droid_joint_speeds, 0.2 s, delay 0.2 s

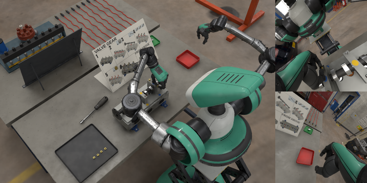R joints 124 87 -90 114 -102 86 -140, 472 -400 251, -1 0 -100, 97 -26 -1, 22, tips 15 21 124, 16 72 125, 6 44 74, -10 40 66, -21 39 60. L joints 101 11 -85 69 126 -110 -107, 432 -13 154, 0 0 -100, 100 10 0, 0, tips 18 -35 105, 19 -56 107, 6 -43 71, -10 -40 63, -21 -39 57. Torso joints 226. Base. Camera -257 697 1404, 47 -38 -80, -65 -76 -2

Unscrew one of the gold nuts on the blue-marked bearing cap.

[-0.01, 0.01, 0.00, 0.00, 0.00, -0.01, 0.00, 0.77, 0.000, 0.000, 0.000, 0.000, 0.000, 0.000, 0.000, 0.000, 0.000, 0.000, 0.000, 0.000, 0.000, 0.000, 0.000, -0.02, 0.70, 0.01, 0.72, 0.11, 1.19, 1.61, 1.00, 0.000, -0.007, -0.002, -0.004, 0.006, -0.003, 0.000, 0.000, -0.014, 0.000, -0.002, -0.007, -0.001, -0.003, -0.007, 0.002, 0.000, 0.000, 0.00]
